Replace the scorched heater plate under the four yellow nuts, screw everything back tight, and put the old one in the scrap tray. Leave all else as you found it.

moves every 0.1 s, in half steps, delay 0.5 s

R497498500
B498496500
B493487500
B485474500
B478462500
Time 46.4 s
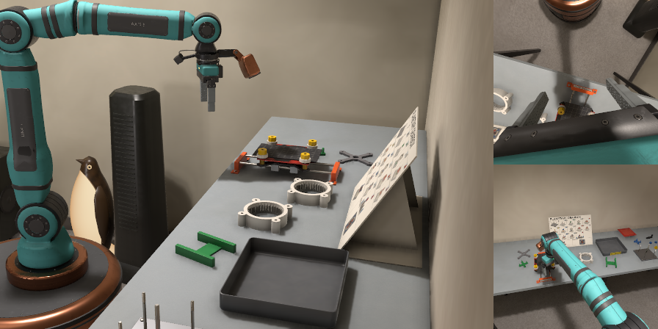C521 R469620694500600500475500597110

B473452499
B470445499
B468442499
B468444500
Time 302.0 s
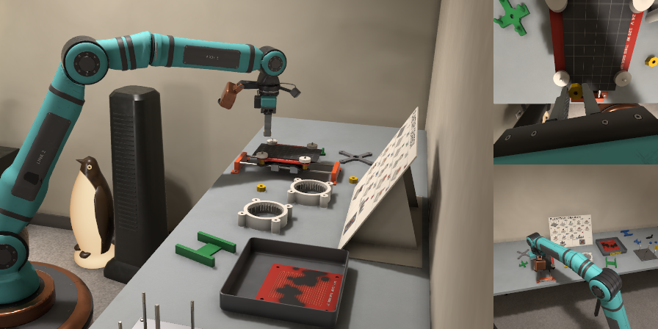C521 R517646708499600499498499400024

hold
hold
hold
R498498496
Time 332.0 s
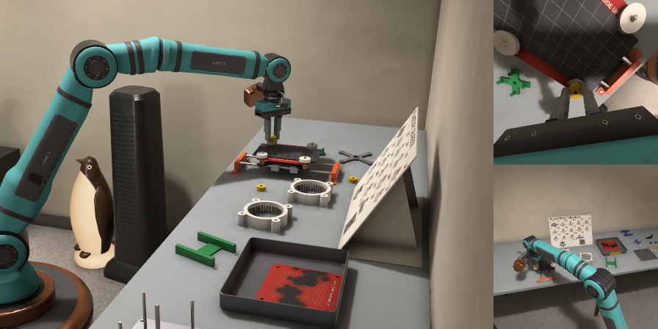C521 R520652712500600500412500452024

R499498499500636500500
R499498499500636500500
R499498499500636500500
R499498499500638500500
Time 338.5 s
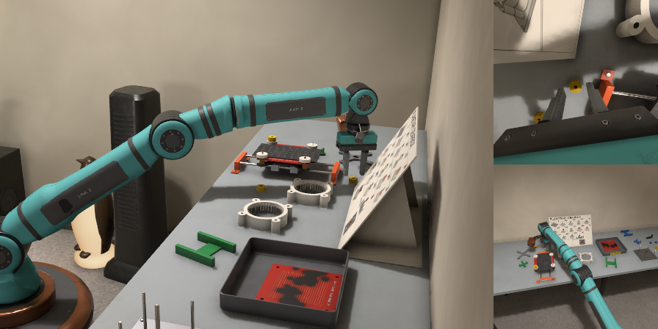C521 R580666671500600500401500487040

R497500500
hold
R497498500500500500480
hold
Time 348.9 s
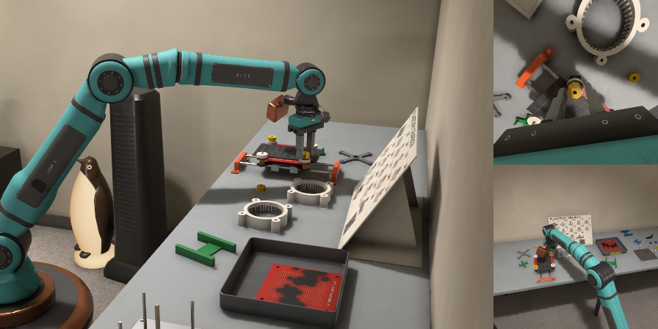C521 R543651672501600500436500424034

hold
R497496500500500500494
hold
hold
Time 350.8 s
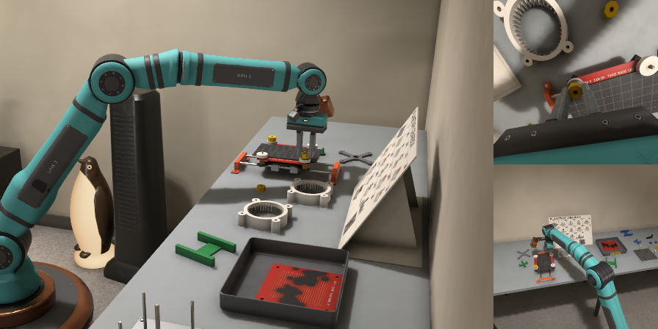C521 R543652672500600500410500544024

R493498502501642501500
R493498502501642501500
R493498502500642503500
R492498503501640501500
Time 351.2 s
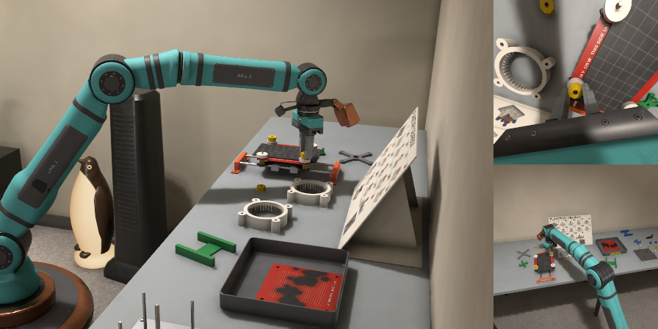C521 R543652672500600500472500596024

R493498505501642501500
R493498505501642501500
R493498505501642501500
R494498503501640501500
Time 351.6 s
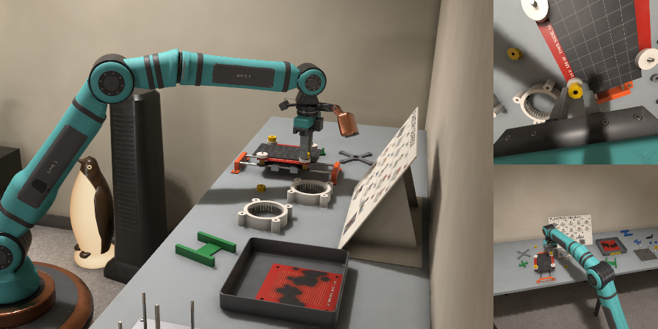C521 R543652671501600500552500585024

R496498504501640501500
R496498504503642500500
R496498504503636500500
R496498504503606500500
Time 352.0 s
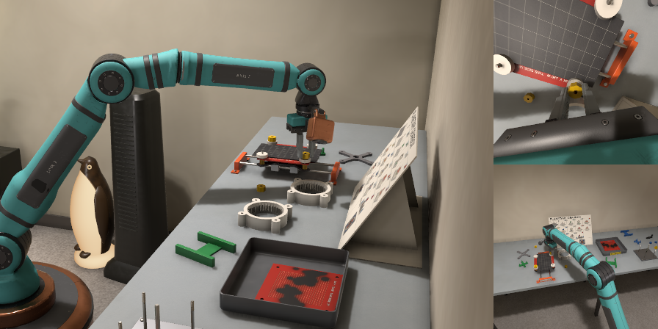C521 R543652671501600500598499518024

R496498504503570500500
R497498503503534500500
R497498503503514500510
hold
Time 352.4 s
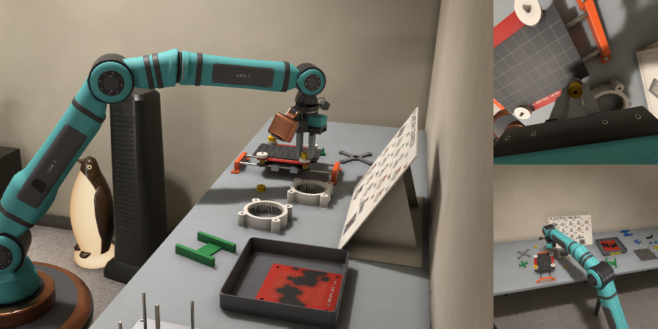C521 R543652671500600499580499440024

hold
hold
R499496501500492500500
R499496501500456500500
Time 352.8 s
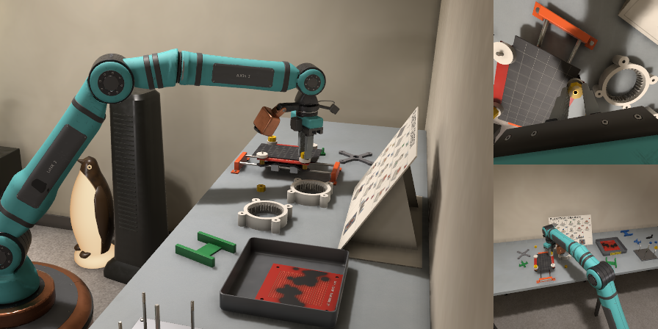C521 R543652671500600499541499409024

R499496501500412500500
R497498500500378500500
R497498500500366500500
R497498500499364499500
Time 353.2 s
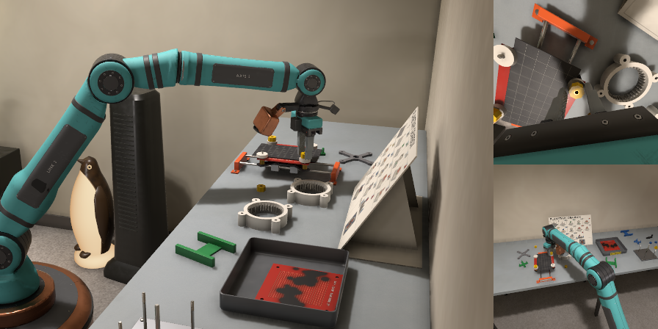C521 R543652672500600500540500408034

R497496500499364499500
R497496500499364499500
R497496500500364500500
R497498500500364500500
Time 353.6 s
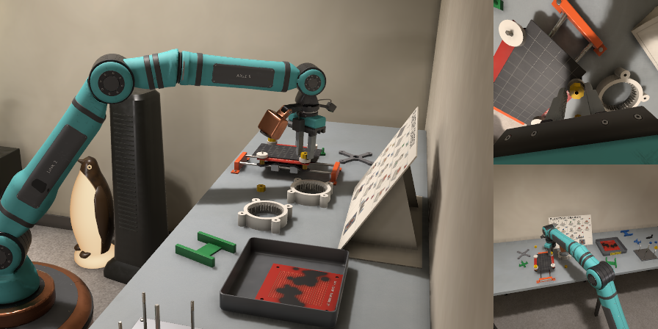C521 R543652672500600501572500431034

R497498500501364499500
R497498500501364499500
R497496500501364499500
R497496500500364500500
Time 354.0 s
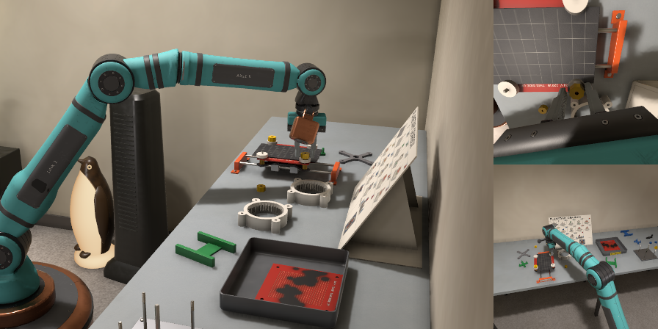C521 R543652672500600500600500504034

R499496501500364500500
R497496500500364500500
R499498499501364499500
R499498499501364499500
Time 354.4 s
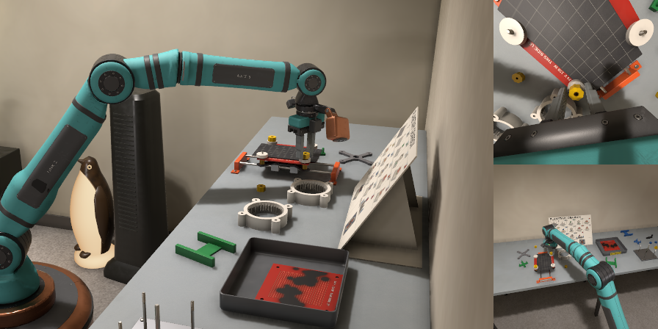C521 R542652672500600500566500575034

R499498499500364500500
R499496501500364500500
R499496501500364500500
R497496500500364500500
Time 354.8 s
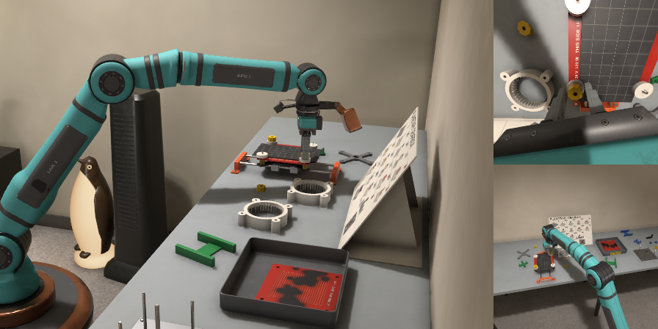C521 R543652672499600500492500600034

R499498499500364500500
R499498499500364500500
R500498500501364501500
R499498501500364500500
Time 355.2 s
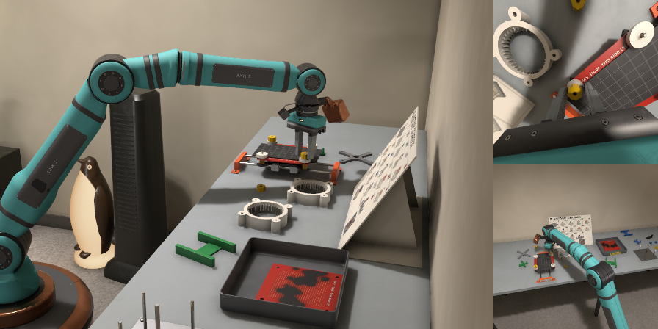C521 R543652672500600499422500563034

R499496501500364500500
R497496500500366500500
R497496500499396501500
R497498500499440501486
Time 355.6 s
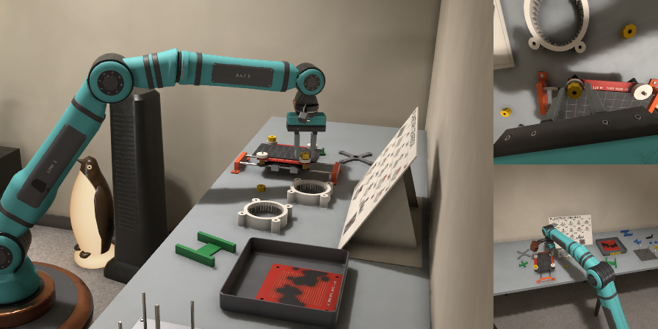C521 R543652672500600499401500488034

R499498501
R499498501500496500500
hold
hold
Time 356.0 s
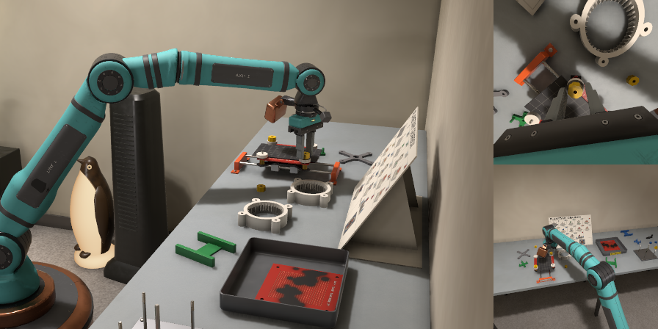C521 R543652672501600500440501420034

R499496501500500500494
hold
hold
R497498500500546500500
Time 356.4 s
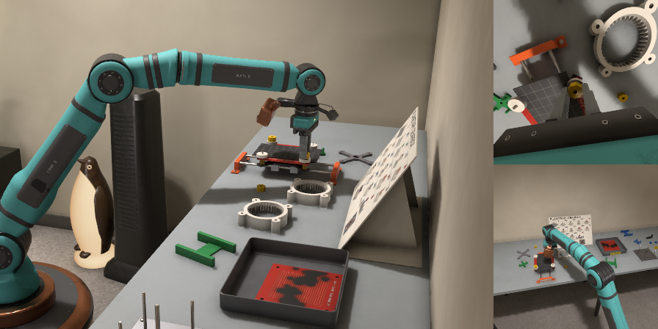C521 R543652672500600500463500407024

R497498500500592500500
R497498500500630500500
R497498500500636500500
R497498500500638500500
R497498500500638500500
R496498499500640500500
R496498499500640500500
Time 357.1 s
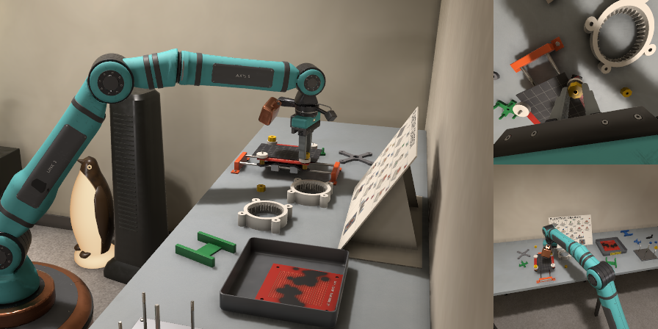C521 R543652672500600500445500417024

R494498497500640500500
R494498497500638500500
R493498499500638500500
R493498499500638500500
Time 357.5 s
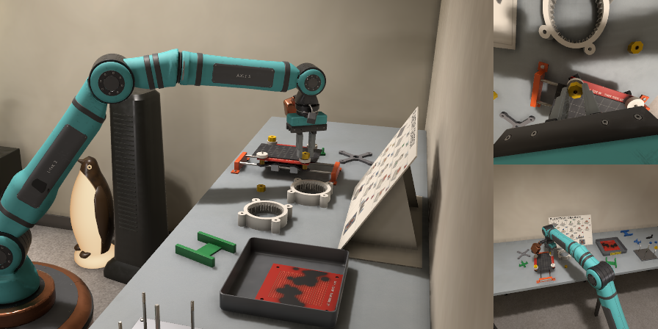C521 R543652672500600500402500482024

R492498500500640500500
R492498500501640501500
R492498500501640501500
R492498500501638501500
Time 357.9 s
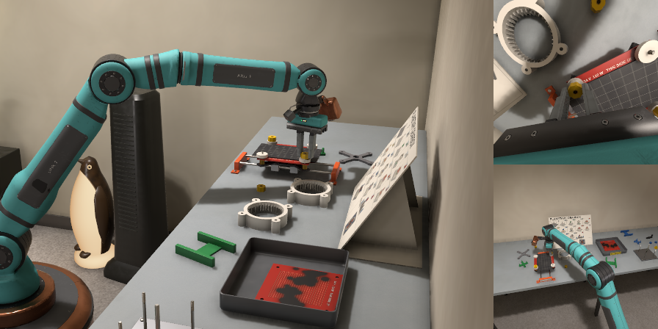C521 R543652672500600500420500560024

R490498502501638501500
R492498503501638501500
R492498503501640501500
R492498503501640501500
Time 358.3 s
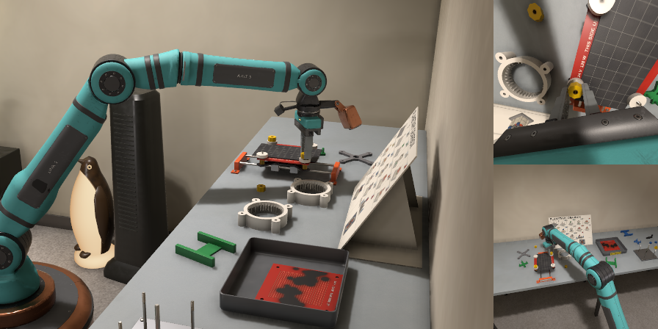C521 R543652672500600500489500599024

R493498505501638501500
R493498505501638501500
R493498505501638501500
R495498506501640501500
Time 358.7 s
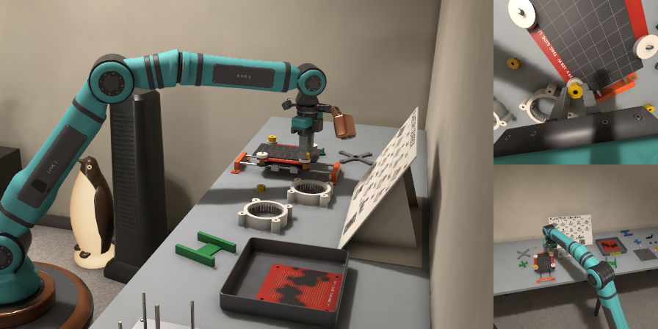C521 R543652671501600500565500576024

R495498506503638500500
R496498504503638500500
R496498504503616500500
R497498506503584500500
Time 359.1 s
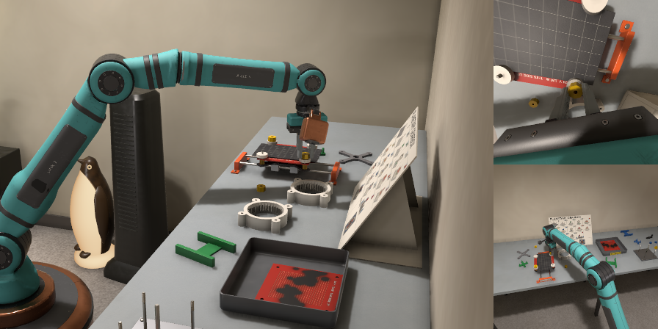C521 R543652671501600500600499505024

R499498504503546500500
R499498504503520500510
hold
hold
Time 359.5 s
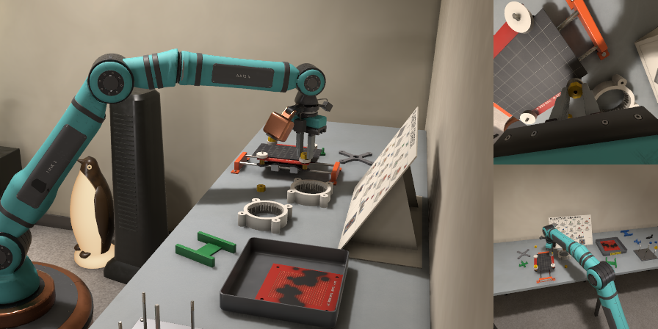C521 R543652671500600499572499430024

hold
hold
R497496500500472500500
R497496500500430500500
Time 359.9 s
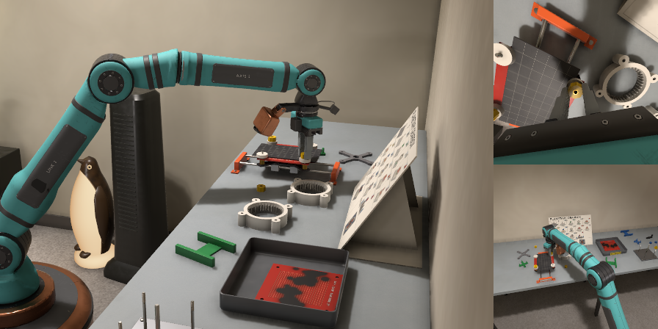C521 R543652671500600499540499409024

R497496500500388500500
R497496500500370500500
R497498500500364500500
R497498500499364499500
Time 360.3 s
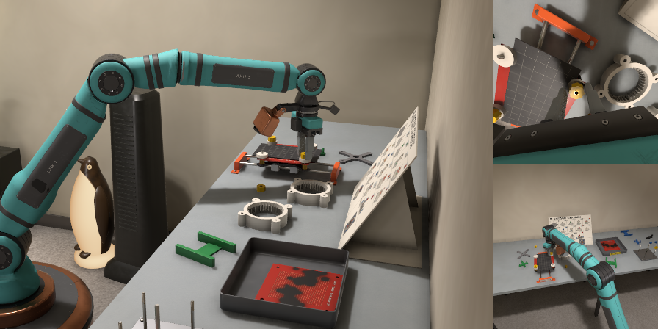C521 R543652672500600500540500408034

R497498500499364499500
R497496500500364497500
R499496501500364500500
R499496501500364500500
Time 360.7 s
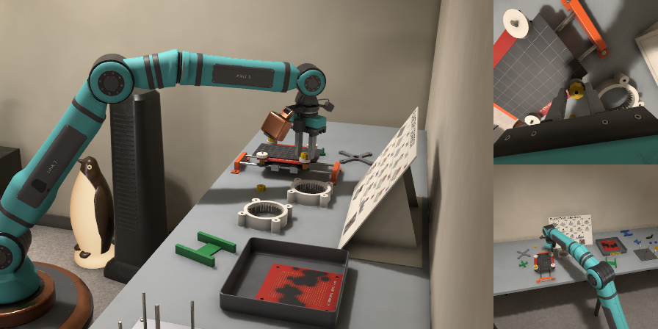C521 R543652672500600501580501440034

R499496501500364500500
R497496500501364499500
R496496499501364499500
R497498500501364499500
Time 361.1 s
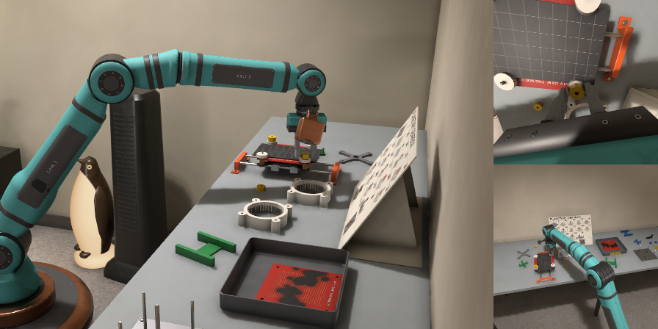C521 R543652672500600500599500516034

R497498500500364500500
R499498501500364500500
R499496499500364500500
R499496499500364500500
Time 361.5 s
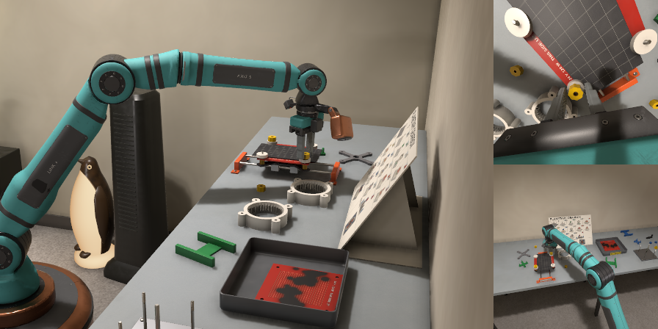C521 R543652672499600500557500582034

R499496499500364500500
R497496500500364500500
R497498500501364501500
R497496500501364501500
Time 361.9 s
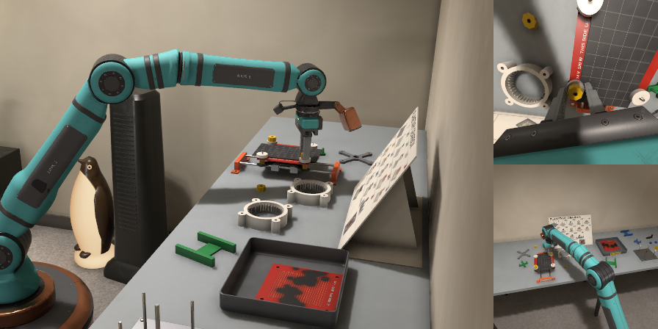C521 R543652672499600500480500598034

R500498500501364501500
R500496500500364500500
R499496501500364500500
R497496500500364500500
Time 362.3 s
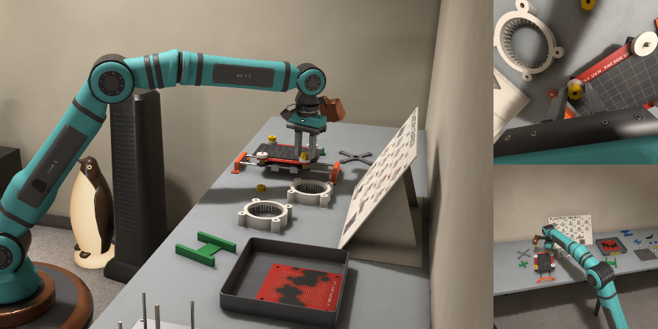C521 R543652672500600499415500553034

R497498500500364500500
R499498499500380500500
R499498501500422500500
R499496501500464500486
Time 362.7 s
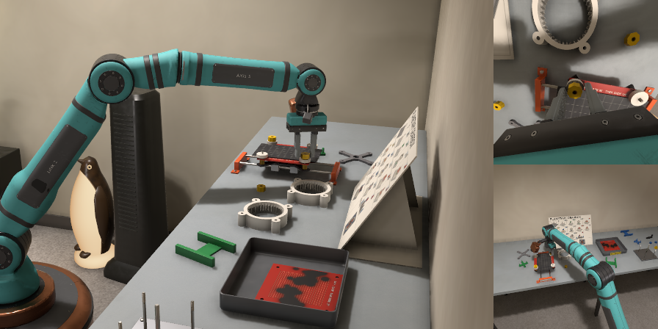C521 R543652672500600500403500476034

hold
hold
hold
hold
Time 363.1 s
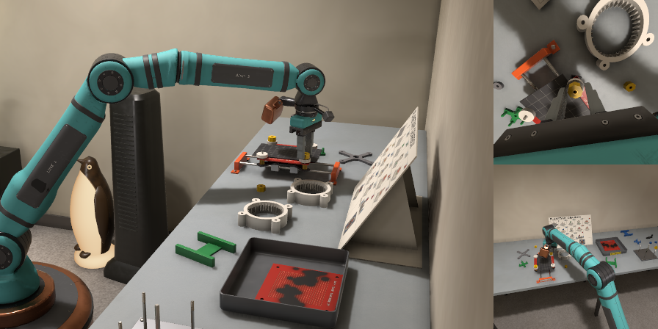C521 R543652672501600500449500414034

R497496500500500500494
hold
hold
R497498500500546500500
R497498500500590500500
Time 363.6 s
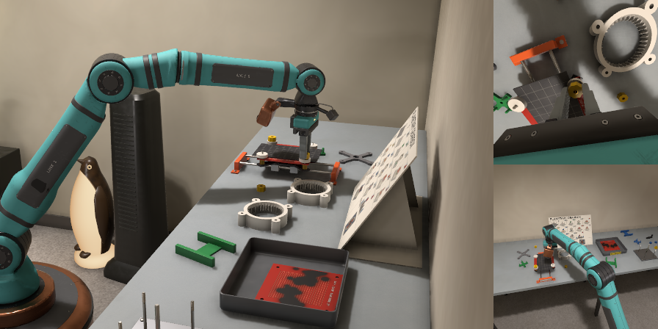C521 R543652672501600500463500407024

R497498500500628500500
R497498500500636500500
R497498500500640500500
R497498500500640500500
R496498499500640500500
R496498499500640500500
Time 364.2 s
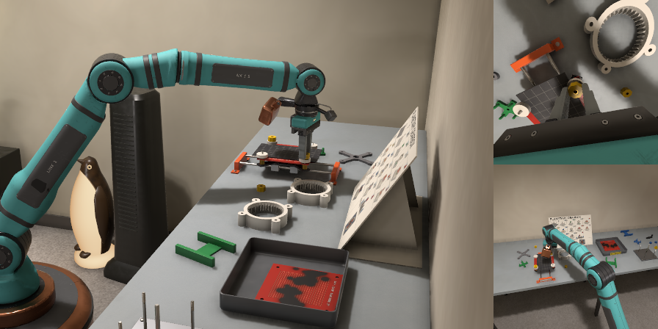C521 R543652672501600500445500416024

R496498499500640500500
R494498497500640500500
R493498499500638500500
R493498499500638500500
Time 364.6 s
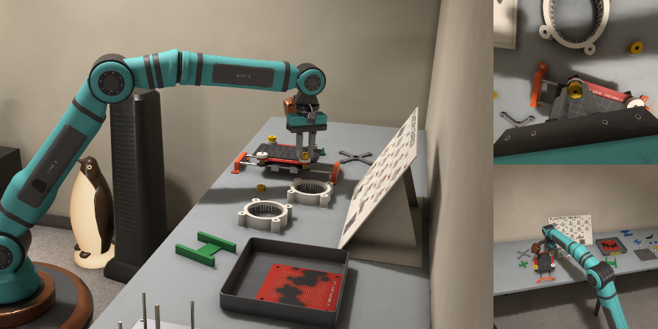C521 R543652672500600499402500482024

R493498499500640500500
R492498500501640501500
R492498500501640501500
R492498500501640501500
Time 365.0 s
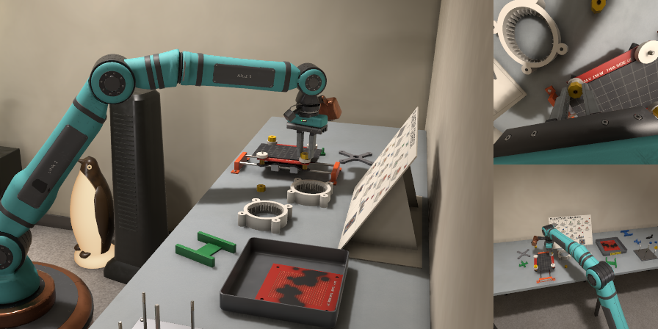C521 R543652672500600499420500560024

R490498502501640501500
R492498503501640501500
R492498503501638501500
R492498503501638501500
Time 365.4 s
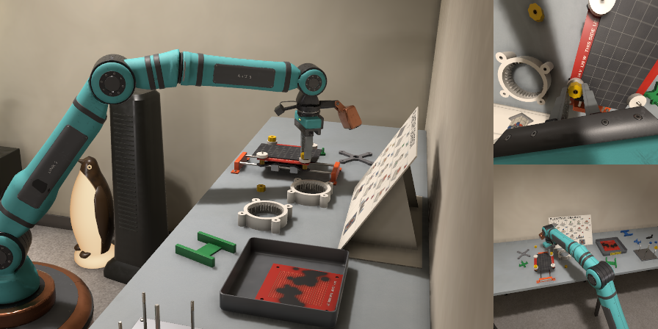C521 R543652672500600500488500599024

R493498505501638501500
R493498505501640501500
R493498505501640501500
R495498506501640501500
